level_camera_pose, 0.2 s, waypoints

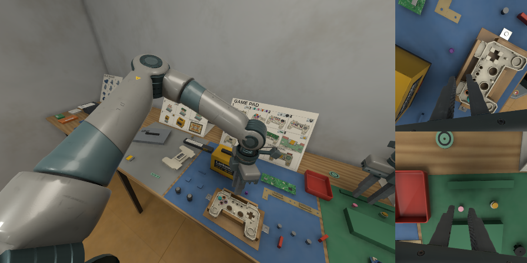R 622 482 272, -1 100 0, 75 1 -66, 28. L 151 475 303, -1 100 0, 6 0 -100, 21. Base. Camera 545, 0 56 83, 100 0 0
R655621318499600500575501434028 L538619326499600500506500400021 B500500500

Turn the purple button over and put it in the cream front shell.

R655620318499600500575501434028 L552620330500600500549500413024
